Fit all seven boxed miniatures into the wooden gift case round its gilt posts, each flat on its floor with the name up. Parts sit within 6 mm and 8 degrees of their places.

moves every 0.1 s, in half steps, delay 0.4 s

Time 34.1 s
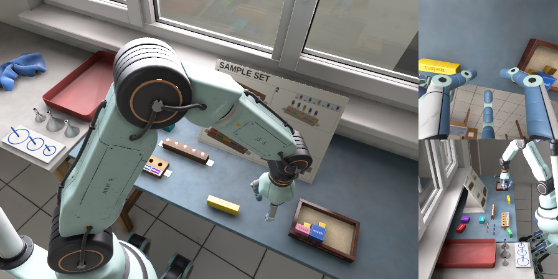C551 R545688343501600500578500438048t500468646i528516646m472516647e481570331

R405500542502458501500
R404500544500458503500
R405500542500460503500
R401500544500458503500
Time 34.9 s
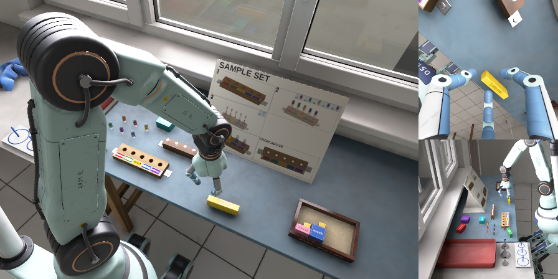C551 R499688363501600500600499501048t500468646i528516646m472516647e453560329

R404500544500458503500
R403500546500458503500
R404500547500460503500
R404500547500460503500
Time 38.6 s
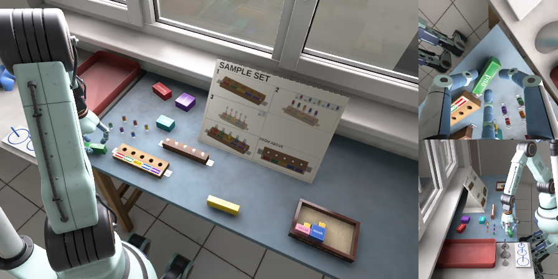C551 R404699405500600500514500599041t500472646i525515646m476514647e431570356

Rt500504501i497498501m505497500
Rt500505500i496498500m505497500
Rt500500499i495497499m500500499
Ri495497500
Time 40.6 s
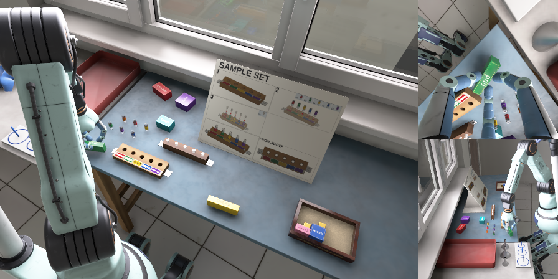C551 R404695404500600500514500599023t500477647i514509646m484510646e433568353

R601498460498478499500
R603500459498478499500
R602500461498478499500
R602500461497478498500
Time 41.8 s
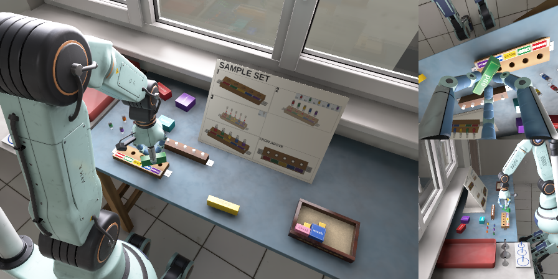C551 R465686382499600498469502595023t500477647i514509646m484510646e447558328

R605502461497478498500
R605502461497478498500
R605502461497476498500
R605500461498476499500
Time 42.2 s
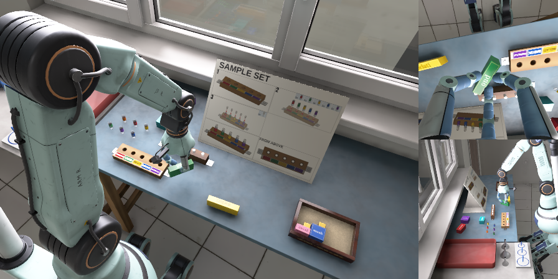C551 R488686374500600498454502589023t500477647i514509646m484510646e451559329

R602500461498478499500
R604502462497478498500
R605502461496478499500
R606502459497478500500
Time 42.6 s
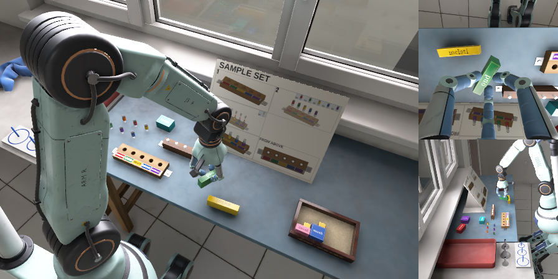C551 R507686366501600497441503581023t500477647i514509646m484510646e457561332

R605502461498478499500
R604502462498478499500
R605502461498478499500
R605502461498478499500
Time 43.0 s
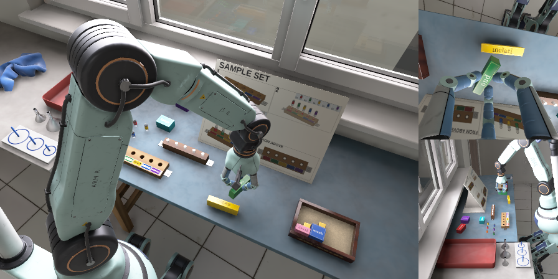C551 R533686357500600495427503568023t500477647i514509646m484510646e473567335

R599500461498478499500
R586500466498482499500
R567502474498486499500
R542508485498492499500
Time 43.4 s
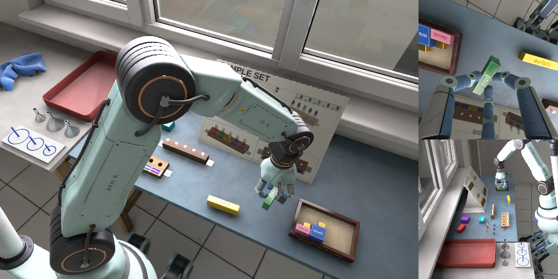C551 R555686349501600495417503555023t500477647i514509646m484510646e487575334

R521512493498496499500
R507508498
hold
hold
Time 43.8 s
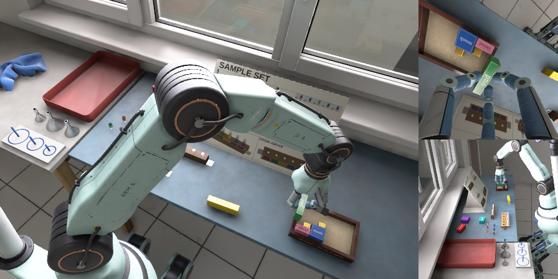C551 R572686342501600494410504544023t500477647i514509646m484510646e497582332

R502500501501502496500
R500502503502502494500
R499508502
R502512501
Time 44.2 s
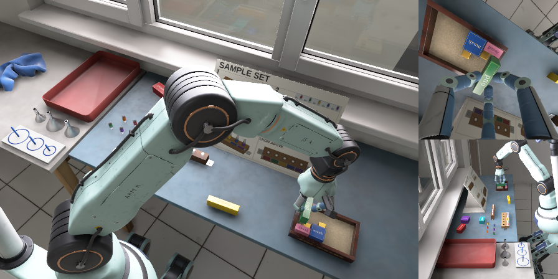C551 R574687342502600494410504543023t500477647i514509646m484510646e498582333

R502512501
R500510500
R498510499
R498508499
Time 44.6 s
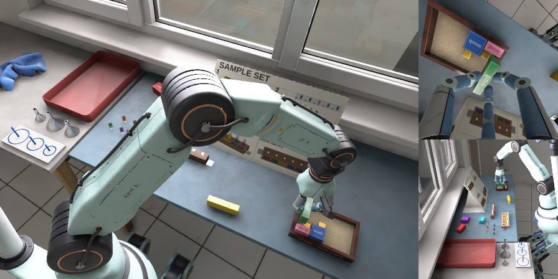C551 R574689342504600495410506544023t500477647i514509646m484510646e497582333

R500508500
R500510500
R500508500
R498506499
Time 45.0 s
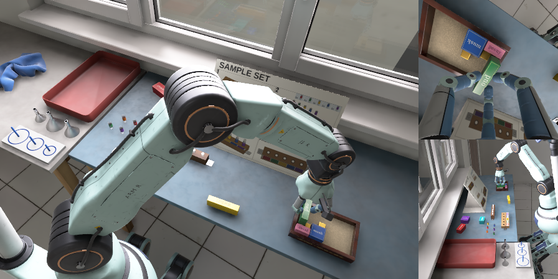C551 R574691342504600495410506544023t500477647i514509646m484510646e498583333

R497504500
hold
R499506502
R500510500
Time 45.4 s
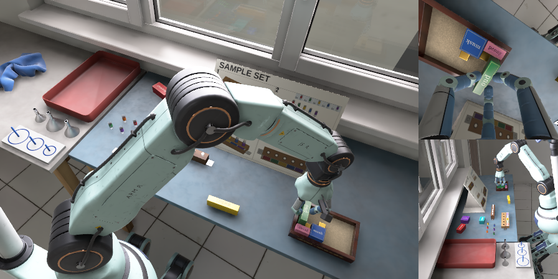C551 R574692342504600495410506544023t500477647i514509646m484510646e499583333

hold
hold
hold
R500504500503500500500
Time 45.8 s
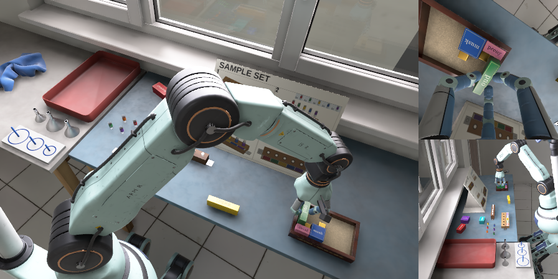C551 R573694342504600495410506544023t500477647i514509646m484510646e499584333

R498510499504500498500
R498512499506500499500
R500510497506500499500
R500510497506500499500
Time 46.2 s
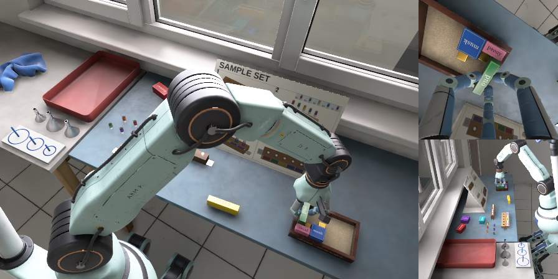C551 R574694342504600495410506544023t500477647i514509646m484510646e499584333

R498508499i499498500m500498500
R500504500t500501500i500499500m500499500
Rt500499500i501501500m499501500
Rt500497500i503502500m497502500
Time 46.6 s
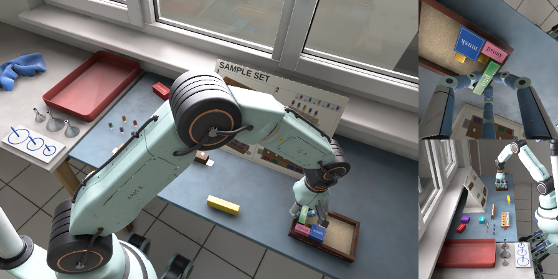C551 R573697342505600499410505544023t500477647i514509646m484510646e500584332

Rt500495500i505503500m495503500
Rt500495500i508504500m494503500
Rt500498499m495502500
hold
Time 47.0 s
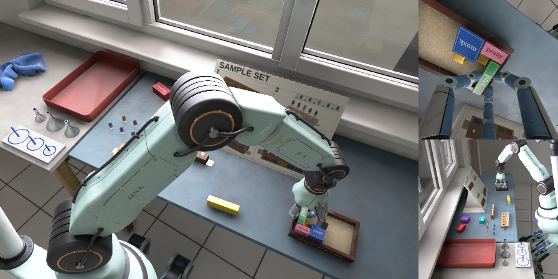C551 R573698342505600500410504544024t500476647i515510646m484511646e500584332

R500496500t500501500
R500480500i501500500
R500464500t500493500i507503500m493503500
R496462502t500491500i509504500m491505500
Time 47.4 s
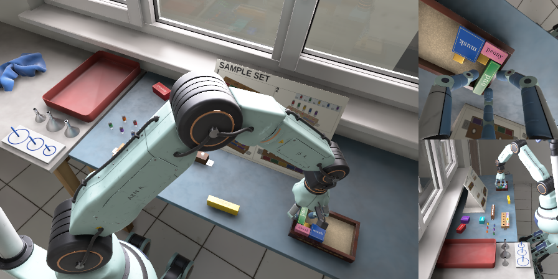C551 R573698342505600500410504544037t500472646i522514646m478513646e500584332

R489470507
R470482522
R449496536
R429500551
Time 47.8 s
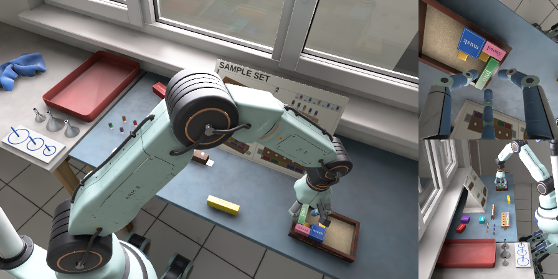C551 R573692342505600500410505544045t500469647i526515646m474515646e498583332

R419500558
R414500560500502503500
R413500561
R413500561
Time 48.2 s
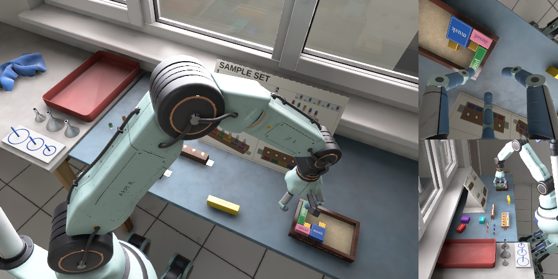C551 R565690348505600500411505544057t500464647i532518646m468519646e493578333

R410500562
R413500561500500503500
R415500563
R415500565
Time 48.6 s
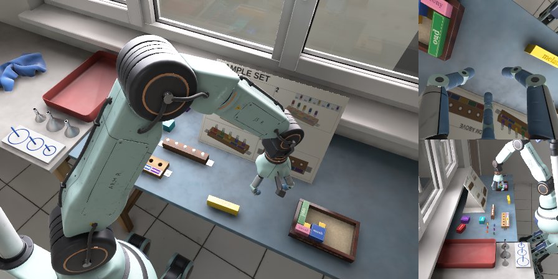C551 R544689362504600500411504545057t500463647i532518646m468519646e479571338

R414500567500502503500
R417500567
R420500569
R420500572
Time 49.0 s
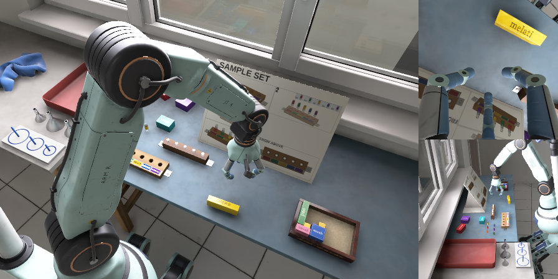C551 R525690376504600499411504545057t500463647i532518646m468519646e469568340

R420500572502500504500
R422500573
R426500574
R428500575
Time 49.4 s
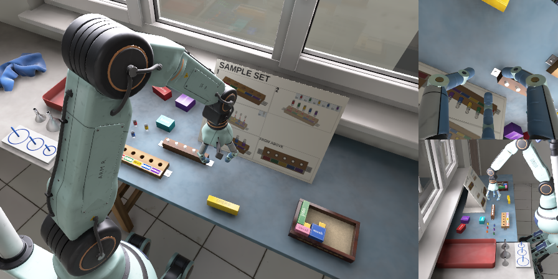C551 R506689391503600499411503546057t500463647i532518646m468519646e463567343

R428500578500502503500
R428500578
R428500578
R429504577
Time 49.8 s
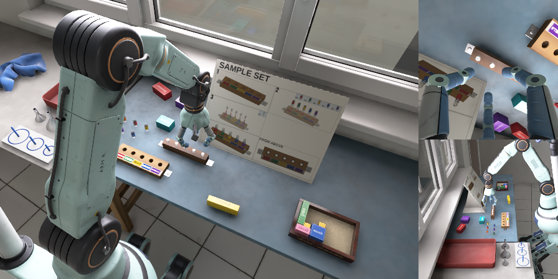C551 R491689404502600499411502546057t500463647i532518646m468519646e460568347

R436506572
R451508556503500502500
R468508534
R485506516
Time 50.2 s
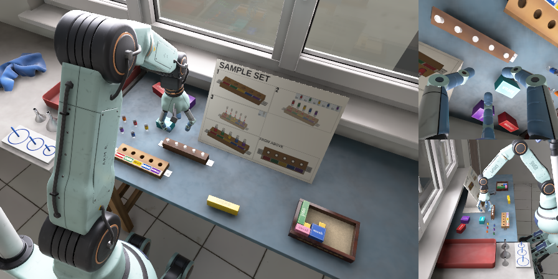C551 R473690423501600499412502547057t500463647i532518646m468519646e455573358

hold
hold
hold
R501510498500502500500
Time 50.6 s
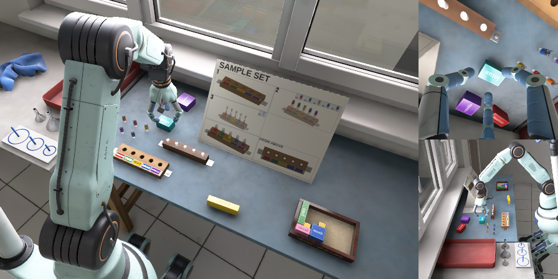C551 R465691431500600500412501547057t500463647i532518646m468519646e453576362

R500522500500504500500
R500528500
R500526500
R500524500
